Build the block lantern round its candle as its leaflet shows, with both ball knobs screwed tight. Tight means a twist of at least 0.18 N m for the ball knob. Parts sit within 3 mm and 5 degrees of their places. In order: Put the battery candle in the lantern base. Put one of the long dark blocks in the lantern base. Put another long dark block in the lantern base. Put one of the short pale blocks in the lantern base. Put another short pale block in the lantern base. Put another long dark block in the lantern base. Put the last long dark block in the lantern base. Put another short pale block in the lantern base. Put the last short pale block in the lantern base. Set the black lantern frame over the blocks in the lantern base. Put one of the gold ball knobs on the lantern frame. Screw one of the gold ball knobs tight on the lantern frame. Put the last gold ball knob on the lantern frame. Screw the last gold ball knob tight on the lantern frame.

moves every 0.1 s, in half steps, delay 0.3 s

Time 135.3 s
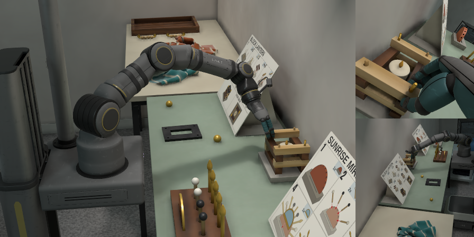C525 R567682614536593500505498400020t512522604i518554606m503554606e479615608

Rt501498500
hold
hold
hold
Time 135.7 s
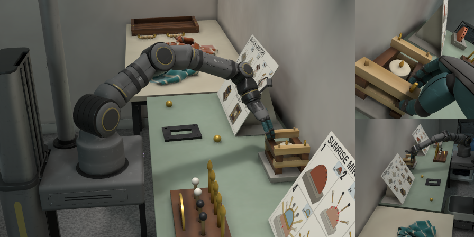C525 R567682614536593500505498400029t512518604i517559606m503560606e479615608

R500484497
R498468499500498500500t500498500i500502499m501502499
R489444504500488500500t500493500i500507499m501507499
R478430511500472503500i500507500m500507500
R460444524499446504500
R442472533498422509500
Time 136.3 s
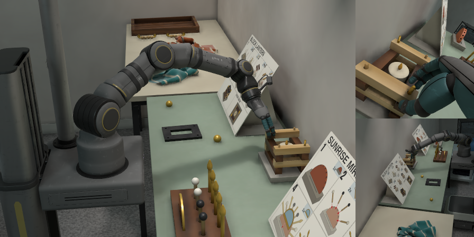C525 R567679614536593501506498400033t512517604i518562605m503562605e479614608

R430496541495406509500
R425504544494400511500
R424504546492398509500
R425504547492398509500
